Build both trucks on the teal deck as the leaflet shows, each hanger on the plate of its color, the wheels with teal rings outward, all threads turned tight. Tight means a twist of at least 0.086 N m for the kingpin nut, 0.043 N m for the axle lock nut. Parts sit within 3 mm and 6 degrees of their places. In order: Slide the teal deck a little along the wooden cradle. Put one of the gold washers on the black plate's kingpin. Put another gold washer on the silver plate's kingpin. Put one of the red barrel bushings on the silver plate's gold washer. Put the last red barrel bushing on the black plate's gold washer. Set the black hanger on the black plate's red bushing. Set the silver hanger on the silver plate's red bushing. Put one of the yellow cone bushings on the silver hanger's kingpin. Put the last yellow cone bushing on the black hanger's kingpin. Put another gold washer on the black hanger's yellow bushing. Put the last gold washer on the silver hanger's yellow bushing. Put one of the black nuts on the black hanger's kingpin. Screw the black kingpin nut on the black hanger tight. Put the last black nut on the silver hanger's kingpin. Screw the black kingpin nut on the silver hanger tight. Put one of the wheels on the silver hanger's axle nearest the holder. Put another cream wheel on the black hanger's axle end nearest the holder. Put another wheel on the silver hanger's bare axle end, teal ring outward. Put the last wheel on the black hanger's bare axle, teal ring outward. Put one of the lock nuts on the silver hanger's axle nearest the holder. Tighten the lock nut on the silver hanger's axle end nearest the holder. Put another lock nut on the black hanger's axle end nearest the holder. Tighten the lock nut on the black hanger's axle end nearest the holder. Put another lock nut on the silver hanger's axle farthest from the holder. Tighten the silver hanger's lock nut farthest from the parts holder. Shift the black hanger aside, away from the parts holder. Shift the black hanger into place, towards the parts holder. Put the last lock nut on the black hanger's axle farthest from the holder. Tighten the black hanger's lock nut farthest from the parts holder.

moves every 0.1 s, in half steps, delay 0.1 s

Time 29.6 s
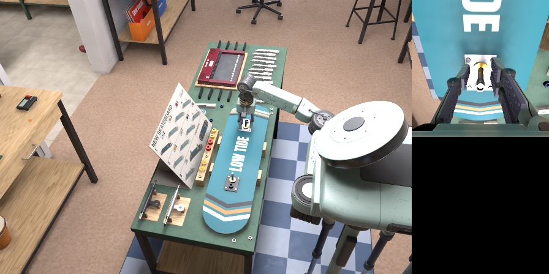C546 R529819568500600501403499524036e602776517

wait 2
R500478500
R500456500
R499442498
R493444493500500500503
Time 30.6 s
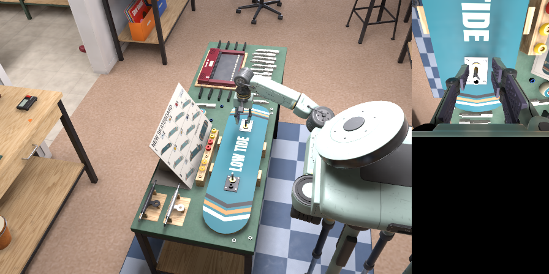C546 R523807561499600501403499524040e599769516

R412526435497500499500
R404524449
R394518468
R392514483
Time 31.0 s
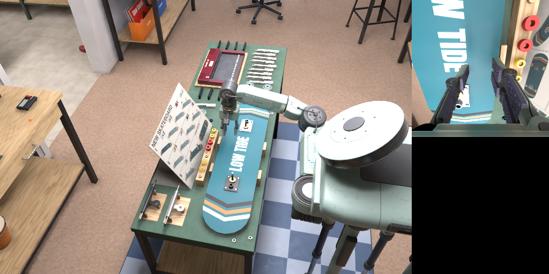C546 R506812548500600500403500524040e589770519

R406510493
R428506498
R461502501
hold
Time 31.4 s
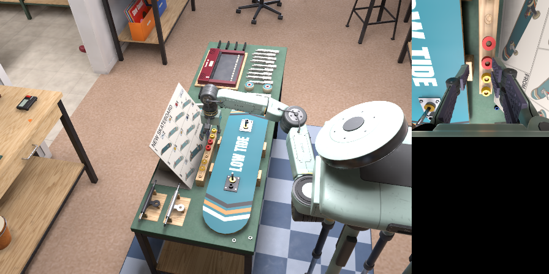C546 R487814546501600499403501524040e571771520

hold
hold
hold
hold
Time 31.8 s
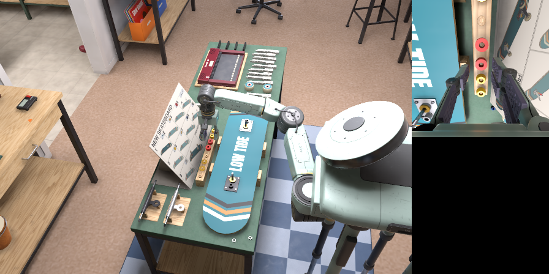C546 R485814546500600500403500524040e570771520

hold
R501500502
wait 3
R500518500
R498538501
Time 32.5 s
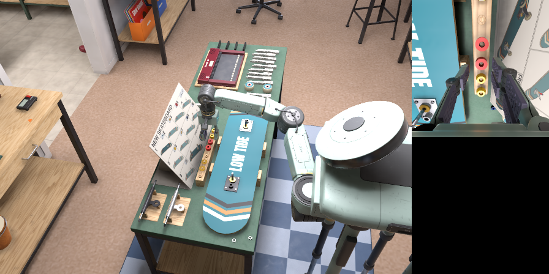C546 R485814546500600500403500524040e570771520

R498546501
R498542501
R500524500
hold
